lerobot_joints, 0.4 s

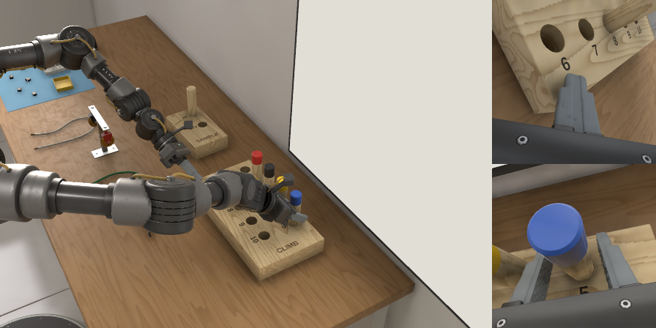R joints 92 43 -121 76 -21 -20 -58, 760 -403 86, 75 -2 -66, -3 -100 0, 46. L joints 86 7 -123 79 2 -2 -46, 613 -123 67, 29 -80 -53, -61 -58 54, 0. Torso joints 757. Base. Camera 42 -1280 1182, 41 65 -64, 84 -54 0
{"right_j1.pos": 92.1, "right_j2.pos": 42.9, "right_j3.pos": -121.1, "right_j4.pos": 76.2, "right_j5.pos": -21.4, "right_j6.pos": -20.3, "right_j7.pos": -58.0, "right_grip.pos": 42, "left_j1.pos": 85.7, "left_j2.pos": 6.8, "left_j3.pos": -123.4, "left_j4.pos": 78.6, "left_j5.pos": 1.9, "left_j6.pos": -1.9, "left_j7.pos": -46.3, "left_grip.pos": 0, "t1.pos": 756.8, "forward.pos": 0.0, "left.pos": 0.0, "turn_left.pos": 0.0}

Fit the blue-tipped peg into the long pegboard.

{"right_j1.pos": 91.9, "right_j2.pos": 42.7, "right_j3.pos": -121.1, "right_j4.pos": 75.6, "right_j5.pos": -21.2, "right_j6.pos": -20.1, "right_j7.pos": -58.1, "right_grip.pos": 0, "left_j1.pos": 85.2, "left_j2.pos": 6.2, "left_j3.pos": -123.7, "left_j4.pos": 77.4, "left_j5.pos": 1.2, "left_j6.pos": -1.2, "left_j7.pos": -46.1, "left_grip.pos": 0, "t1.pos": 756.2, "forward.pos": 0.2, "left.pos": 0.0, "turn_left.pos": 0.0}
